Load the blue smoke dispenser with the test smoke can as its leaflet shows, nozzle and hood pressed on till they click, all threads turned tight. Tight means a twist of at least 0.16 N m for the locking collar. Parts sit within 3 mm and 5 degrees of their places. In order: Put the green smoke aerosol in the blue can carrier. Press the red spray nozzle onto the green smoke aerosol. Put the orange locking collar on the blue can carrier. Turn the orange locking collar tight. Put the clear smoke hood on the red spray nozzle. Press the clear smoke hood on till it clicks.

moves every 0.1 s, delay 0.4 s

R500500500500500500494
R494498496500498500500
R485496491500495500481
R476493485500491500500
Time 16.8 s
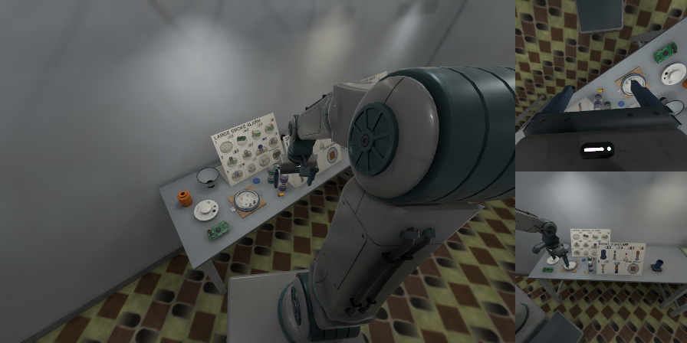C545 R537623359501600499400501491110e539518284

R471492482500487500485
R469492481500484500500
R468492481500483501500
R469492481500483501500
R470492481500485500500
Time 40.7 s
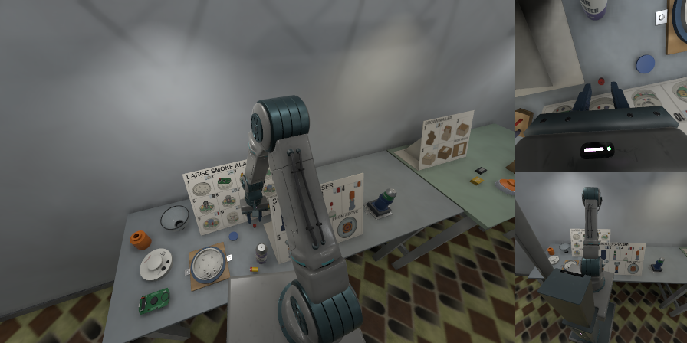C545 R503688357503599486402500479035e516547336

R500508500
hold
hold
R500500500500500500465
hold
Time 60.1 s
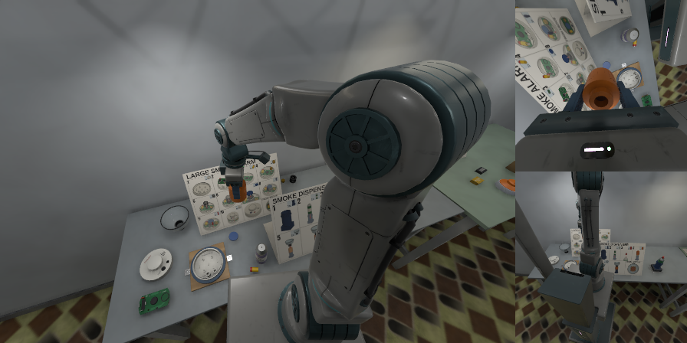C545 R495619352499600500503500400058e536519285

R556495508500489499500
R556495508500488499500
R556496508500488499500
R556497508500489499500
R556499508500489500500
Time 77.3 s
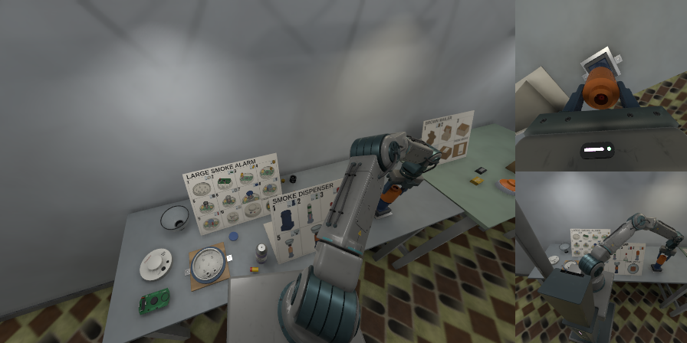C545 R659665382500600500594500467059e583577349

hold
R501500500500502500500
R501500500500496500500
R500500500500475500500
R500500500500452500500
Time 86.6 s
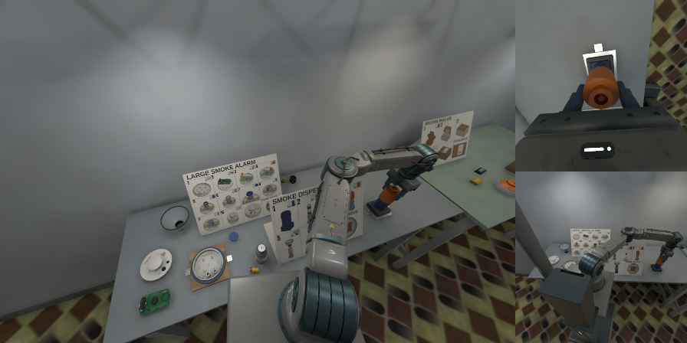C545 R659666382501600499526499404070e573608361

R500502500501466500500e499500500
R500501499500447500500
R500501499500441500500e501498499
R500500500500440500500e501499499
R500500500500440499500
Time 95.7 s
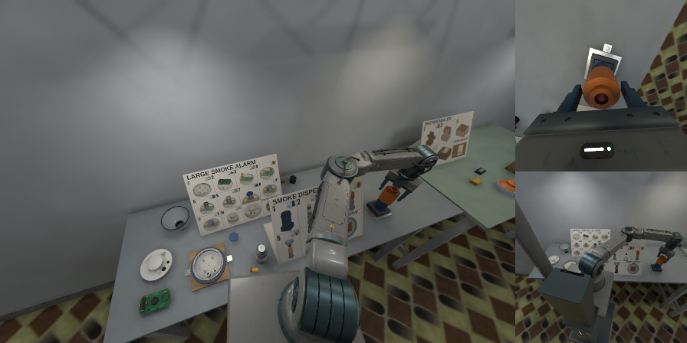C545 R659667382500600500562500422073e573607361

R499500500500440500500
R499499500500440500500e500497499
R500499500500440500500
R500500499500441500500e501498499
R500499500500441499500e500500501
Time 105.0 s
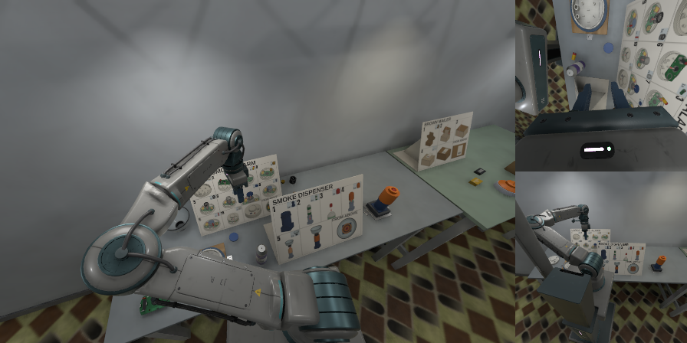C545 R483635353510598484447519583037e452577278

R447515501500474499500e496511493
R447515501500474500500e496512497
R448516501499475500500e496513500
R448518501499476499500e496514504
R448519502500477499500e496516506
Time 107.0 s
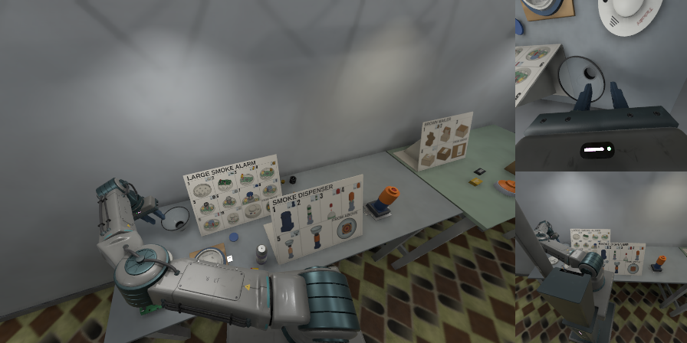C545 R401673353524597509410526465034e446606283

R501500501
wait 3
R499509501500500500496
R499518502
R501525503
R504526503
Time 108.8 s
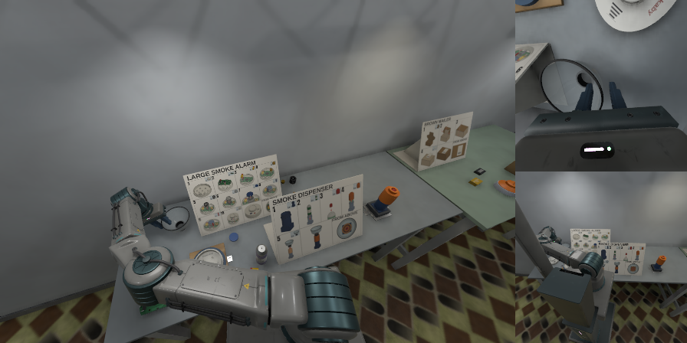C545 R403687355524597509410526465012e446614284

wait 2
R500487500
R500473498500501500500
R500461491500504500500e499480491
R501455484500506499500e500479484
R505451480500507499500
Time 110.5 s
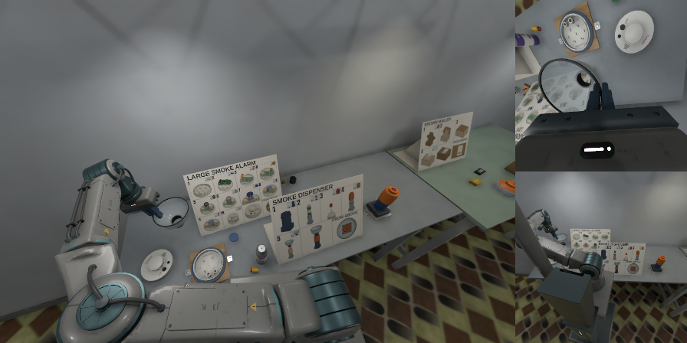C545 R422640339525597502403525494003e450584261

R553479504500513499500e507484498
R554482506500513499500e506486502
R555484507500513499500e506486506
R555485508500513499500e505488509
R555487509500513499500e504489513
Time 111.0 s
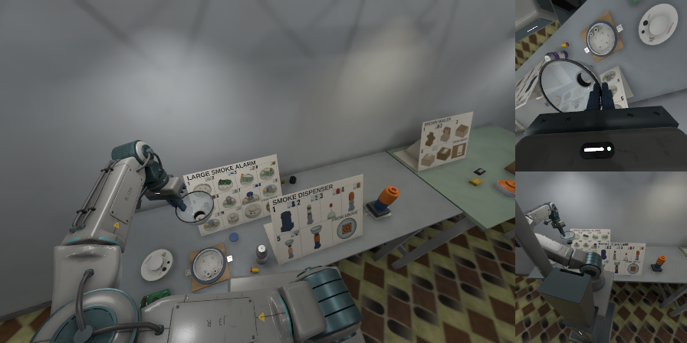C545 R449627338525597496405526517003e455574255

R555489510500512500500e503489517
R556490511500512500500e503489521
R556491511500512499500e504490524
R555492512500512499500e505490528
R555492512500512499500e506489531
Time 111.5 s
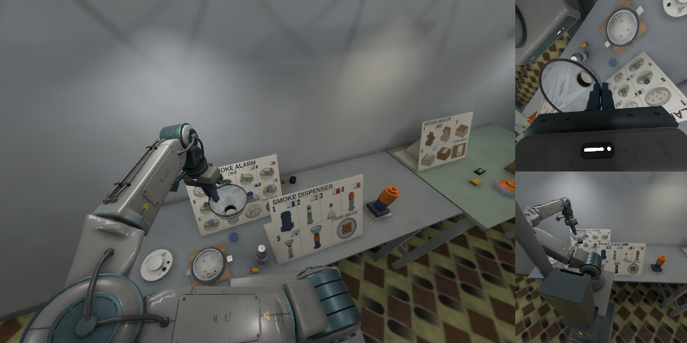C545 R478619342523597490411525538003e458567261

R555493513500511499500e508488534
R555495513500510499500e510489537
R555496513500510499500e512490540
R555497514500509500500e515490541
R555497515500509500500e518490543
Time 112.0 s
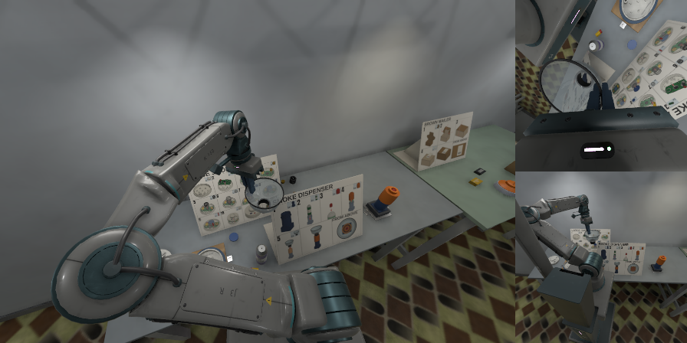C545 R507615348520597484421526556003e461560276

R555498515501508499500e521491543
R555498515501506499500e524491542
R554499515500503499500
R554500516
R554501516
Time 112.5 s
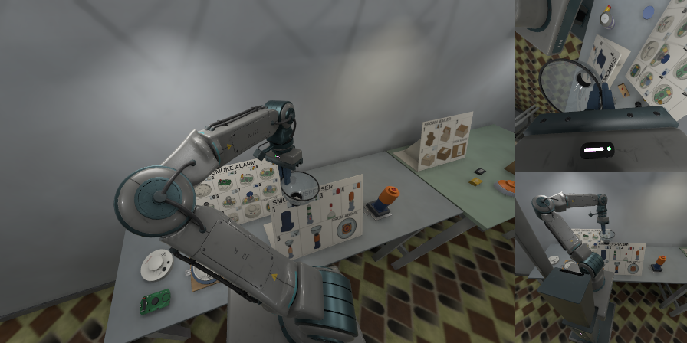C545 R539614356517597481433526570003e470555298

R555501516e535496538
R554502517e536500538
R554503518e538501536
R554503517e540502534
R554504517e541505532
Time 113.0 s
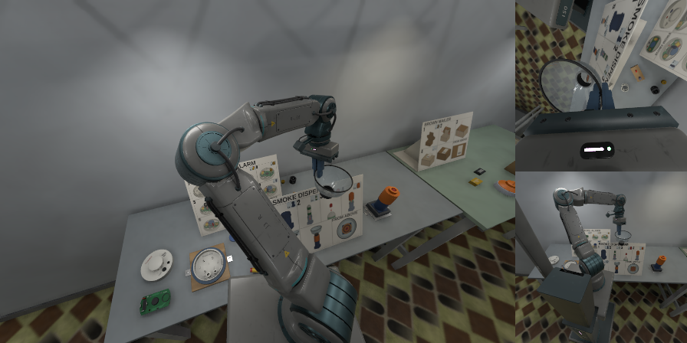C545 R564614364517597480434526571003e487550320

R553505517e543508531
R553506518e544510529
R553507518e545513527
R553508518e547515525
R553510518e548517523
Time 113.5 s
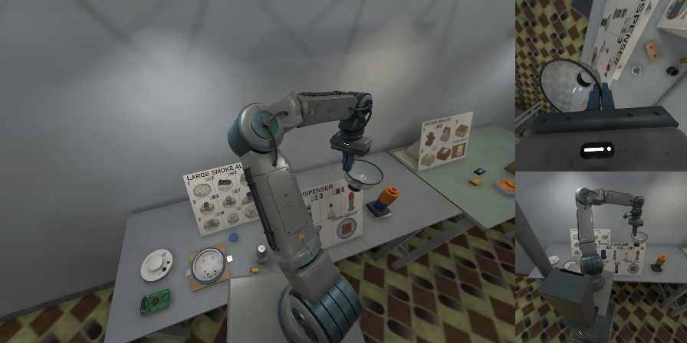C545 R593616372517596480434526571003e509552338

R552511519e549519520
R552513518e550522517
R551514518e552524514
R550518518e552527511
R547522517e551529508
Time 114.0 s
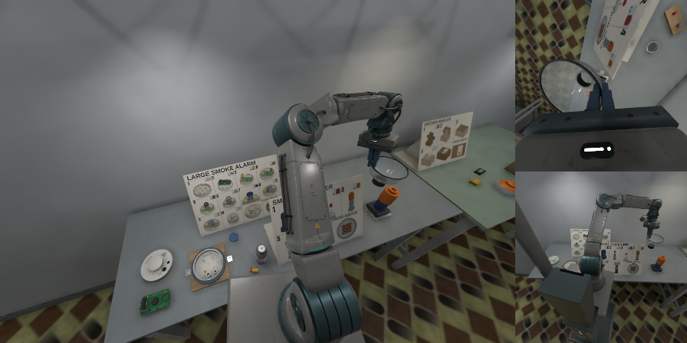C545 R621621382517596480434526571003e534560351

R539528514501500500500e543529505
R529532510
R515531506
R505526503
R499514501
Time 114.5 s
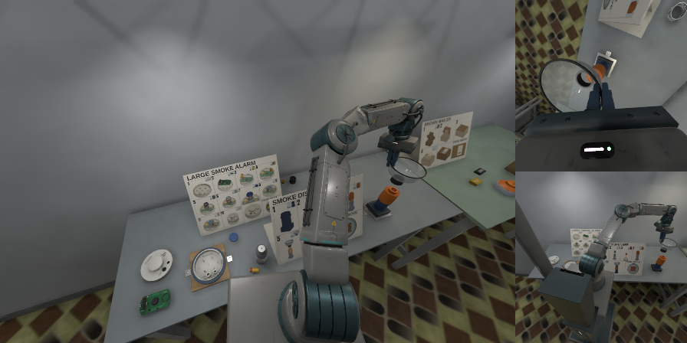C545 R647631390517597480434526571003e561575356

R499505500
hold
hold
hold
hold
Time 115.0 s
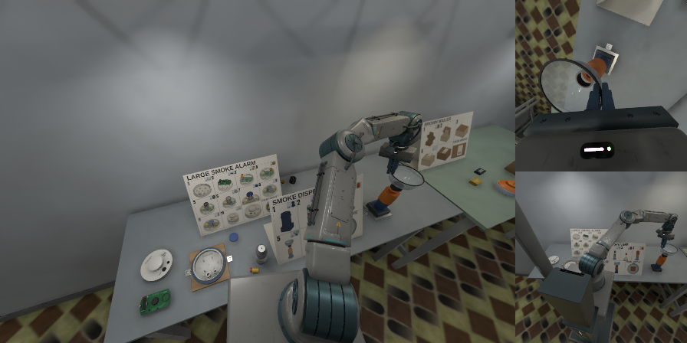C545 R651641391517597481434526571003e566580357

R499500500
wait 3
R499501500
R499503500
R499504500
R500505499
R500505499
R500505500
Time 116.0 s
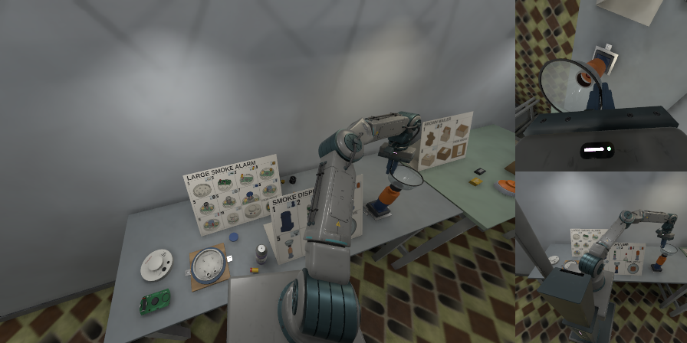C545 R651642391517597481434526571003e565580358

R500505500
R500505500
R500505500
R500505500
R500505500
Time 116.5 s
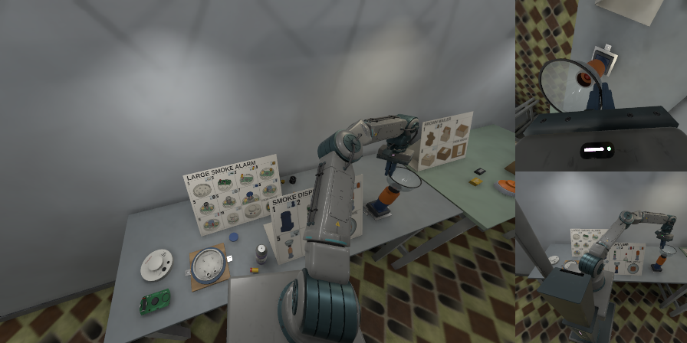C545 R651645391517597481434526571003e565581358

R500505500
hold
R500500500
hold
hold
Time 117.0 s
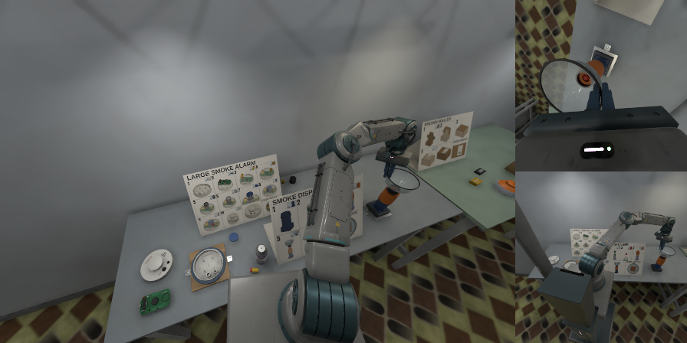C545 R651647391518597481434526571003e565582358

hold
hold
hold
R500500499500500500521
hold
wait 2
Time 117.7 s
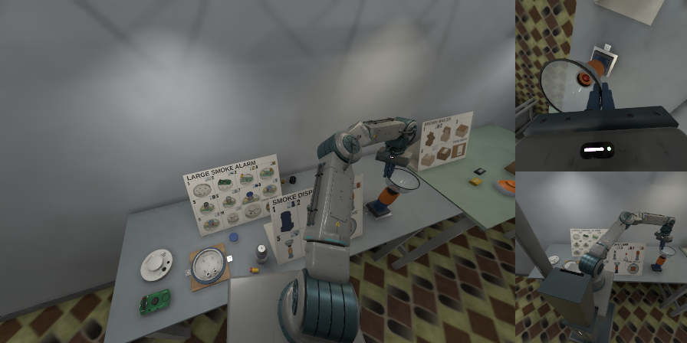C545 R651647391517597481434526571003e565582358

R499494501
R497483503
R496475504501500501519
R497474502503500502500
R503480497505500504540
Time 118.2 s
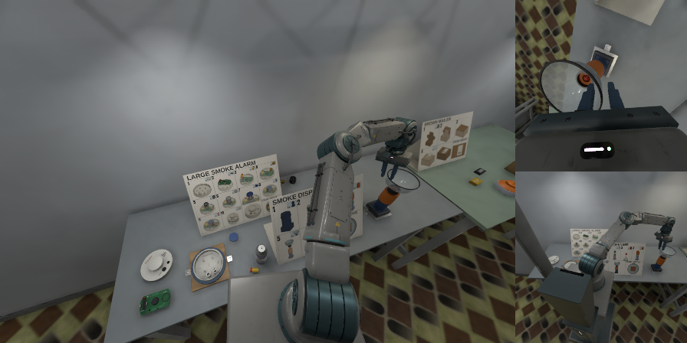C545 R651647391517597481434526571024e565582358

R509487491507500507536
R515493485508500508536
R519497481509500508500
R517502481508500507500
R514508484506501505500
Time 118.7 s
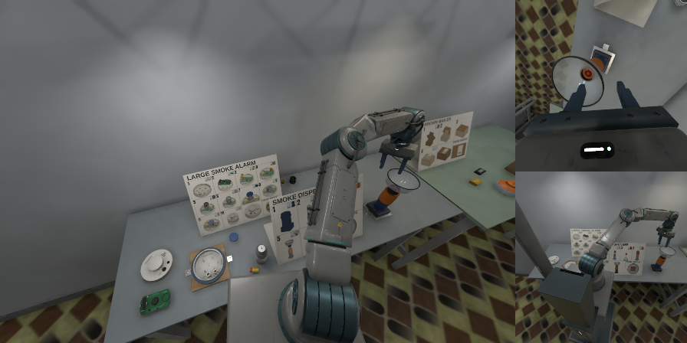C545 R651636391513598486433520572080e568575354

R510510490504500503500e511503497
R505509495
R501508498
R499507500
R500506500
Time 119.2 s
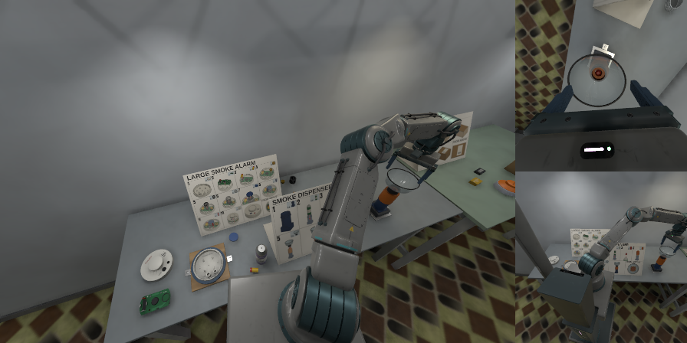C545 R659637383501600499432501574108e578572349

R500507501
R500509501
R500512501
R500513501
hold
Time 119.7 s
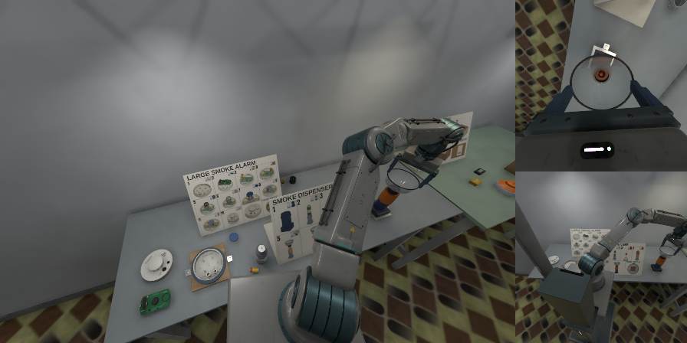C545 R660640382501600500432501573109e578573349

hold
R500503501
R500493501
R500479501
R499465499
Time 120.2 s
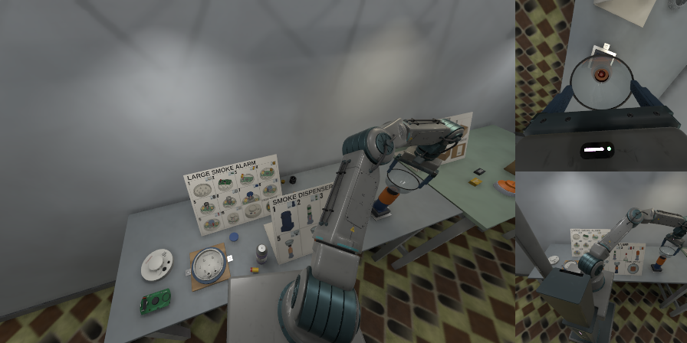C545 R660640382501600500432501573109e579573350

R499461499
R500463500e504491493
R500467500e505494494
R500473500e505495494
R500485499e504496497
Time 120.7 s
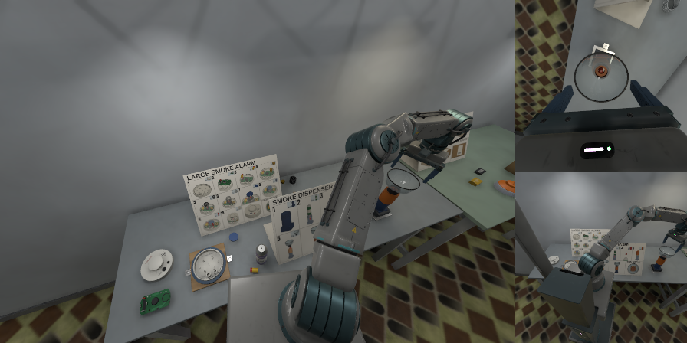C545 R659628382501600500432501573108e579568346

R500495499
hold
hold
hold
hold
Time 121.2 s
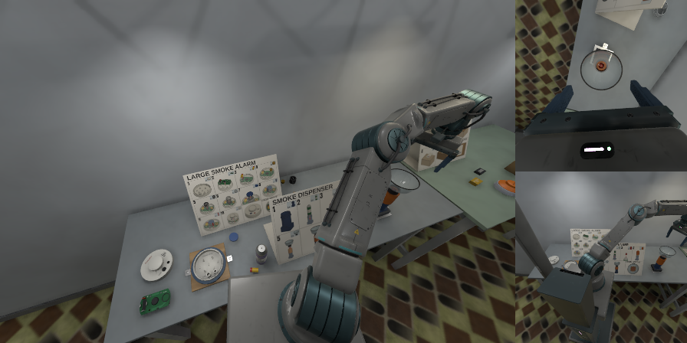C545 R659617382500600500432500573108e580566344

hold
hold
hold
hold
hold
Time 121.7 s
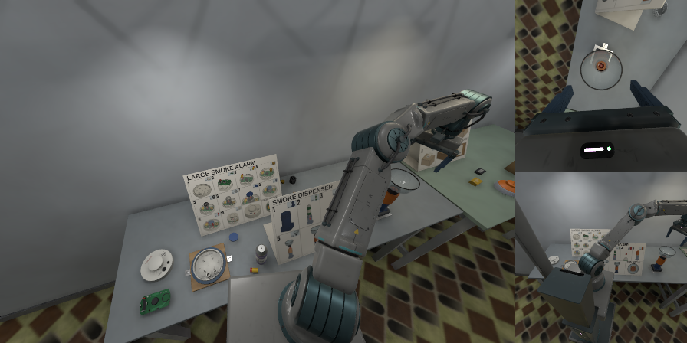C545 R659617382501600500432500573108e580566344

hold
hold
hold
hold
hold
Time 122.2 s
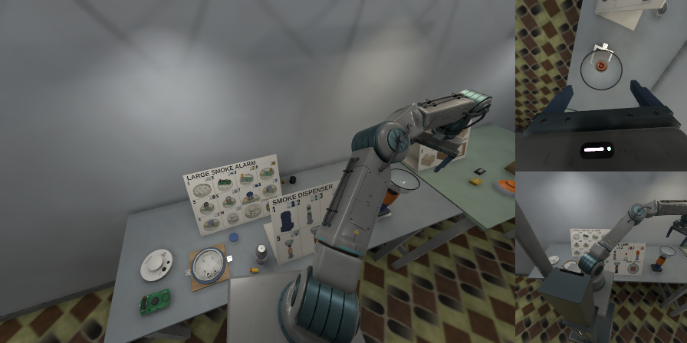C545 R659617382501600500432500573108e580566344

done
